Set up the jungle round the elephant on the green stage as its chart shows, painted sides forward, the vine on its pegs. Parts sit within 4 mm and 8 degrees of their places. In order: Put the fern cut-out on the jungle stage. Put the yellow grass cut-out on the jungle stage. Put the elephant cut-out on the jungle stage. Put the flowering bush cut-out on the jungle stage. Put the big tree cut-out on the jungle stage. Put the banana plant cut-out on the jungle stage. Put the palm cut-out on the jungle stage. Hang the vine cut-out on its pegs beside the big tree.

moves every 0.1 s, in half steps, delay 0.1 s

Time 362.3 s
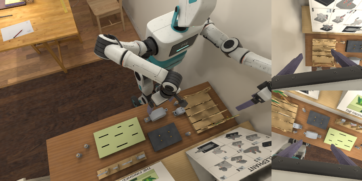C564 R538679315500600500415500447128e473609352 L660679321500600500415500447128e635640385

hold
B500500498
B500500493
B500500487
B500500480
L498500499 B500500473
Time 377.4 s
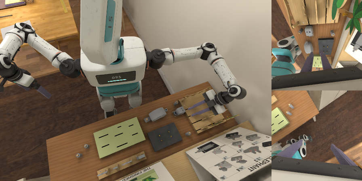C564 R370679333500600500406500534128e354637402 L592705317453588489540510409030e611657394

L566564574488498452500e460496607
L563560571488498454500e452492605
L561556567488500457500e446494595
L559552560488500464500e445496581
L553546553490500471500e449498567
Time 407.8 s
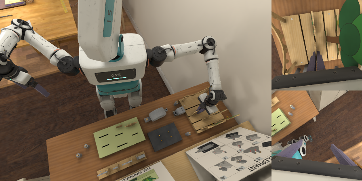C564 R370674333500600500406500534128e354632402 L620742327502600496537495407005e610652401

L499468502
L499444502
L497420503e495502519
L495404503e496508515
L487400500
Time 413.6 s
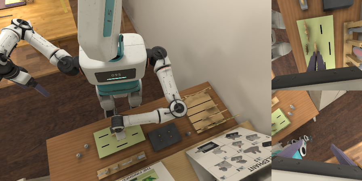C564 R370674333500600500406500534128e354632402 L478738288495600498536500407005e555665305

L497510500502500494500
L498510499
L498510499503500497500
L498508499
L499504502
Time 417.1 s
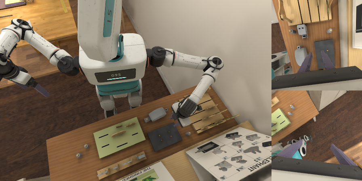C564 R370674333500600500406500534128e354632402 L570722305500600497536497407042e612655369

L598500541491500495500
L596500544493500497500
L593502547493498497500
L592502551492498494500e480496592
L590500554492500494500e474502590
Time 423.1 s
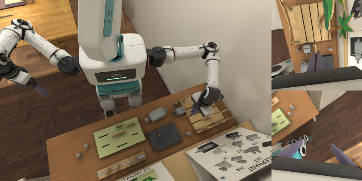C564 R370674333500600500406500534128e354632402 L594715315502600496537496407005e612654392

L401498457
L399500460
Re500500500 L396500463500502503500e492494408
L397500466
L396498470500500503500
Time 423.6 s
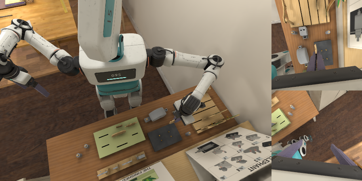C564 R370674333500600500406500534128e354632402 L563715302500600496536496407005e611653362

L393500473
L395500474499500504500
L394500476
L394500479e448496409
Re502496501 L393500480500500503500e439492413
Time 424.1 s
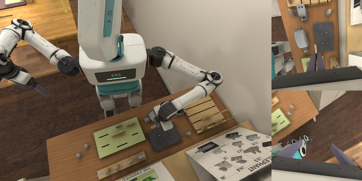C564 R370674333500600500406500534128e354632402 L537715296499600497537497407005e603653340

L393500483
L393498483
L392498485499500504500
L392500487
L392500487
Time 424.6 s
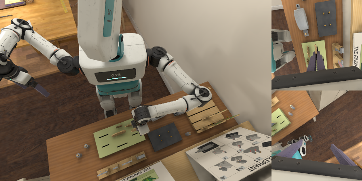C564 R370674333500600500406500534128e354631402 L507715291497600497537499407005e582652317

L392500487
L392500487500502503500
L394500489499502504500
L394500489
L394500489
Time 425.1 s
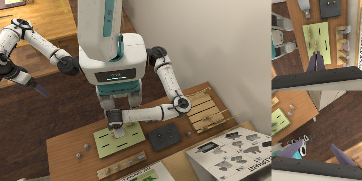C564 R370674333500600500406500534128e354631402 L477715288496600498536499407005e556652304

L398498490500500503500
L411498490
L438500491497500503500
L464500494
L484500497
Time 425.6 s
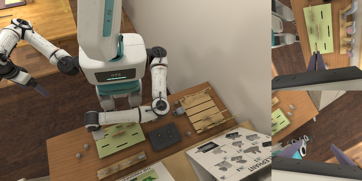C564 R370674333500600500406500534128e354631402 L454715285495600498536500407005e532652302

L496500499
hold
hold
hold
L500512500
L500528500
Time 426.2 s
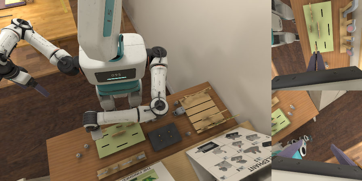C564 R370674333500600500406500534128e354631402 L452716285494600497536499407005e530652302

L500552500502500501500
L498572499
L501582498
L500580500
L500558500
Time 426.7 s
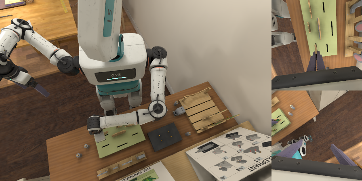C564 R370674333500600500406500534128e354631402 L452732285494600498536500407005e530660302

L499532502
L500516500
hold
hold
L500500500
hold
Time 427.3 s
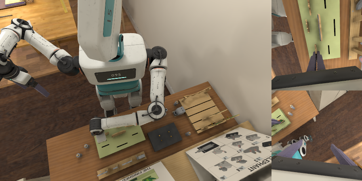C564 R370674333500600500406500534128e354631402 L452739285494600498536500407005e530665302

hold
L500502500
L502506501
L502508501
L503506503
L503504503
L502506501500500497500
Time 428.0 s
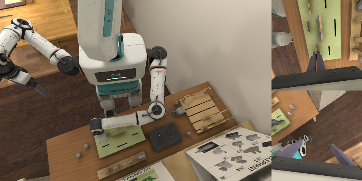C564 R370674333500600500406500534128e354631402 L453741285494600498536500407005e530665302

L500510500502500494500
L500512500502500494500
L500512500502500494500
L498512499502500494500
L498512499
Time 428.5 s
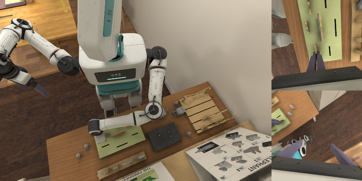C564 R370674333500600500406500534128e354631402 L452744285499600500536500407005e525666303

L500510500500500497500
L500506500
L500504500
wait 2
L500500500500500500510
L500500500500500500507
hold
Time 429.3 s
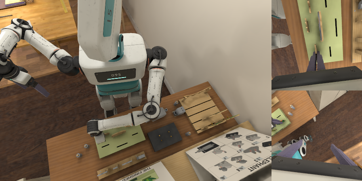C564 R370674333500600500406500534128e354631402 L452745285500600500536500407005e524667303

hold
hold
hold
L498494499
L498482499
